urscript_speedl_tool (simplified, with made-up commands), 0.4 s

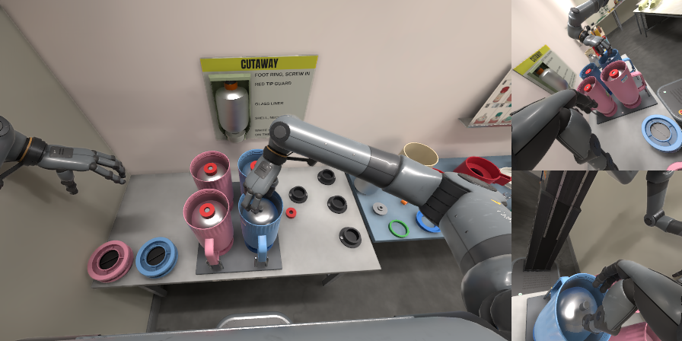R 17 556 318, -3 100 -1, -68 -3 -73, 52, tips 17 13 123, 27 81 125, 6 81 124, -13 40 66. L -429 491 332, 0 100 1, -93 0 -37, 96, tips 17 13 122, 29 -106 123, 6 -107 125, -18 -107 121. Base. Camera 869, 0 79 61, 100 0 0

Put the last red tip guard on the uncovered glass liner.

right: speedl(in_tool([0.019, -0.142, -0.071, 0.01, 0.00, 0.49]), a=5)
right: rq_move(116)
right: set_thumb([0.000, 0.000, 0.000])
right: set_index([0.000, 0.000, 0.000])
right: set_middle([0.000, 0.000, 0.000])
right: set_ring([0.000, 0.000, 0.000])
left: speedl(in_tool([0.000, 0.000, 0.000, 0.00, 0.00, 0.00]), a=5)
left: rq_move(0)
left: set_thumb([0.000, 0.000, 0.000])
left: set_index([0.000, 0.000, 0.000])
left: set_middle([0.000, 0.000, 0.000])
left: set_ring([0.000, 0.000, 0.000])
set_base([0.000, 0.000, 0.000])
